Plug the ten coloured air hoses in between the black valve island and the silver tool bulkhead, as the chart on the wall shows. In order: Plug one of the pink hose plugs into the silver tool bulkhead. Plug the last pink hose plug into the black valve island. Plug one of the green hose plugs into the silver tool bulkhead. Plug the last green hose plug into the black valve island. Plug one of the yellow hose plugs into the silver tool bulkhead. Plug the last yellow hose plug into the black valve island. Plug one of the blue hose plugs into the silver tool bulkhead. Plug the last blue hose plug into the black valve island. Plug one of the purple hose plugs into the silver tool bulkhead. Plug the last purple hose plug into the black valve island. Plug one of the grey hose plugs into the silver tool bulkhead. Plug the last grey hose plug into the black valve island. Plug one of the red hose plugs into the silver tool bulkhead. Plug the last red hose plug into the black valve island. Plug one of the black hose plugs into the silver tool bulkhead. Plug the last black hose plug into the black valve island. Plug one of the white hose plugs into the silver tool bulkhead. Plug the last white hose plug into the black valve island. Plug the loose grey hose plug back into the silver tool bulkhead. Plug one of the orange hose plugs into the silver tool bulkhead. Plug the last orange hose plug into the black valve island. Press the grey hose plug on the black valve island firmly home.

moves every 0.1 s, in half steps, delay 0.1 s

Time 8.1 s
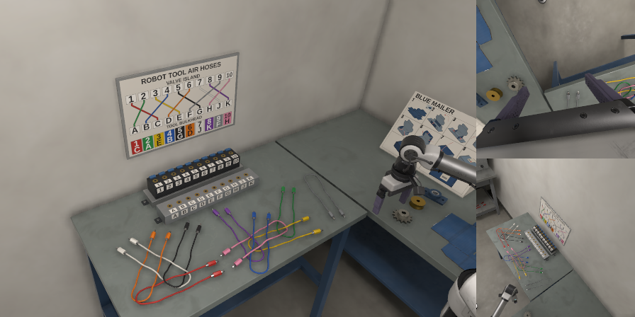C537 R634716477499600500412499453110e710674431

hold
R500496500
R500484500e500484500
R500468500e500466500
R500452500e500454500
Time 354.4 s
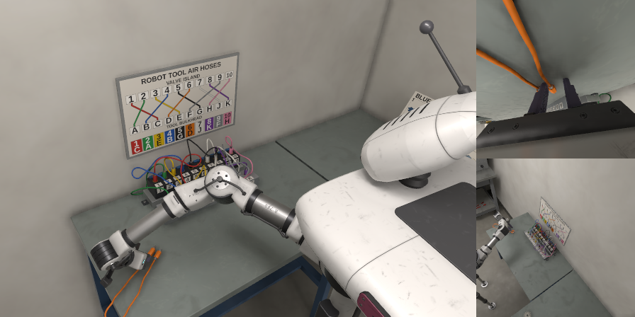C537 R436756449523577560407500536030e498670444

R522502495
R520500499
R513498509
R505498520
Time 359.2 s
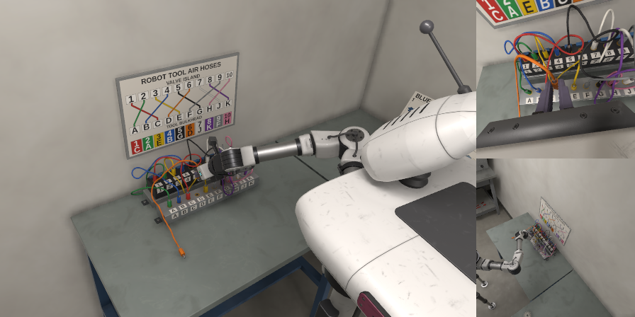C537 R474720514453568556577502563012e591660480

R495564510
R496548504
R498534500e496520504
R500518500e498508502
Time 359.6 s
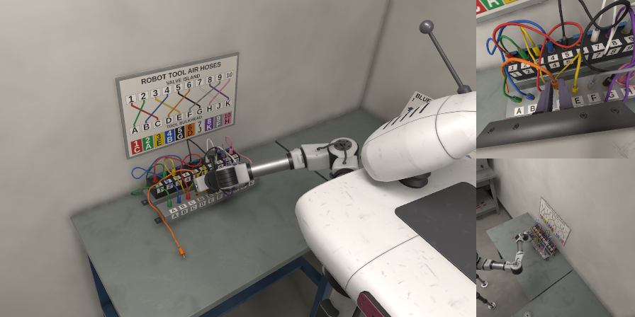C537 R473733516454564562581502559012e587671483

R500506500e498500500
hold
hold
hold
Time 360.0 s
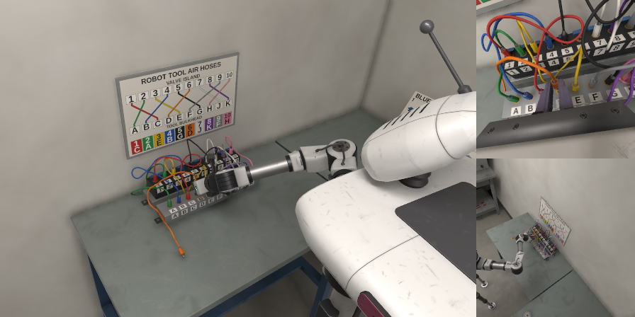C537 R473735516454564561581502559012e587672483

hold
R504508498508500504500
R506514496514500505500
R504518496
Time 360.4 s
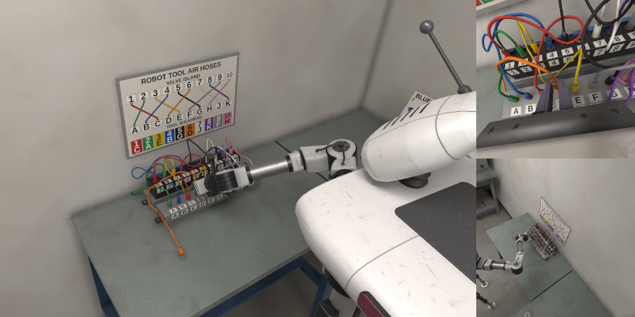C537 R473735516454563563581501559012e587673483

R502518498504500502500
R500522500
R500524500
R500516500e492504500
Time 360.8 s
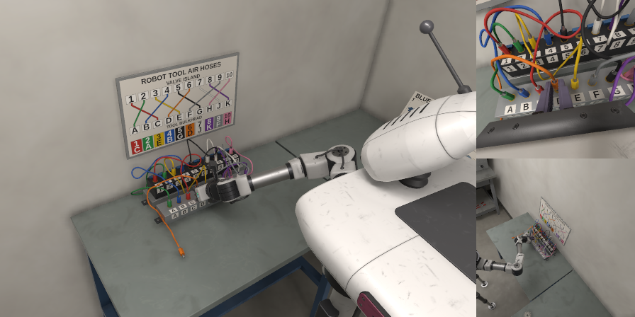C537 R474740516453559566581500559012e588678484

Re494500500
hold
hold
R500518500
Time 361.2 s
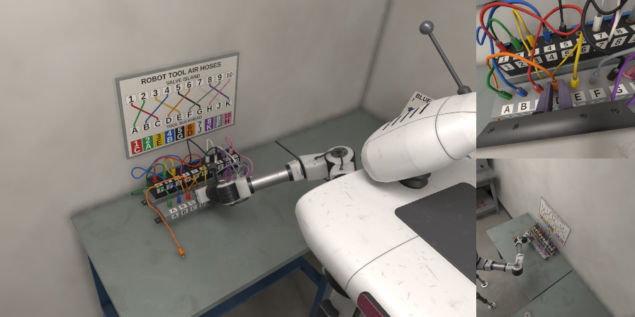C537 R474741516453558566581499559012e587678484

R500530500
R500538500
R500544500
R500536500
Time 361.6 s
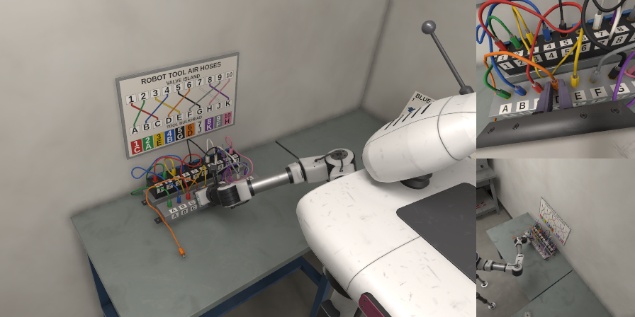C537 R473743516452556567581500559013e588681484

hold
hold
hold
R500512500
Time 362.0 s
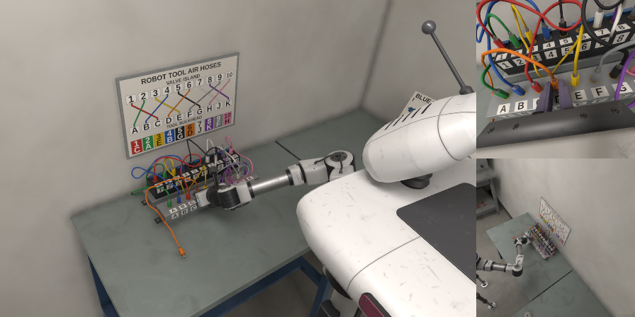C537 R473744516451556567581500559012e588683484

R500498500e494476500
R500496498
hold
hold
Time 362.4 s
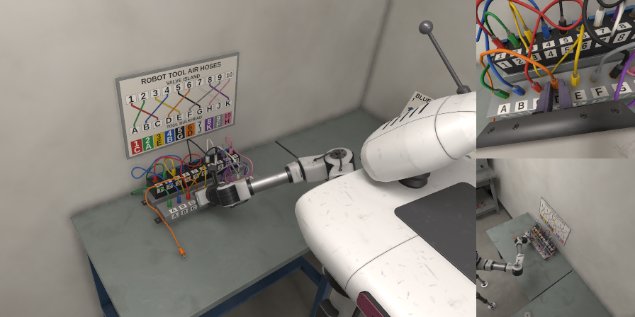C537 R473744516453559566581500559012e587680484

R500498498500500500512
hold
R500500500
hold
